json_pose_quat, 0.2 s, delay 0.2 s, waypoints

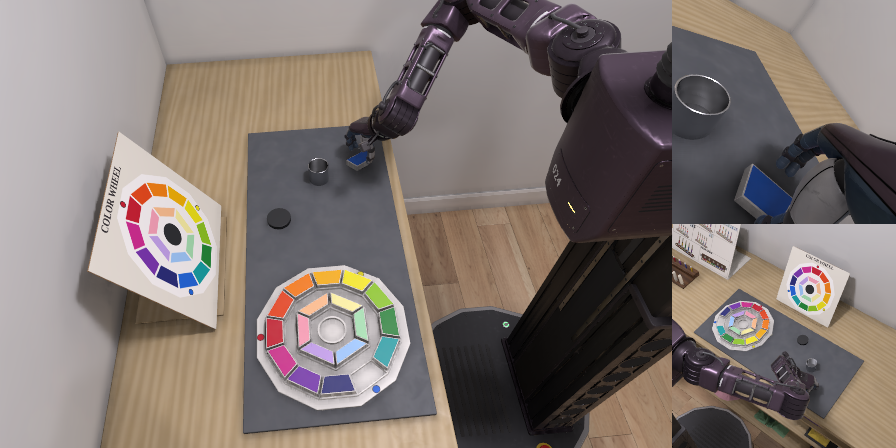R 373 -375 45, 0 0 -100, 52 -86 0, 45, tips 12 10 104, 19 68 105, 6 68 105, -8 33 55, -18 33 50. Base. Camera 485 441 893, -4 -59 -81, -100 8 -2
{"arm": {"position": [0.373, -0.375, 0.045], "rotation": [0.002, 0.963, 0.268, 0.001], "gripper": 0.045, "thumb": [0.012, 0.010, 0.104], "index": [0.019, 0.068, 0.105], "middle": [0.006, 0.068, 0.105], "ring": [-0.008, 0.033, 0.055], "little": [-0.018, 0.033, 0.050]}, "base": [0.000, 0.000, 0.000]}

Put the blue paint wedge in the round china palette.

{"arm": {"position": [0.372, -0.375, 0.027], "rotation": [0.002, 0.963, 0.269, 0.000], "middle": [0.005, 0.069, 0.105], "ring": [-0.008, 0.034, 0.054]}, "base": [0.000, 0.001, -0.001]}
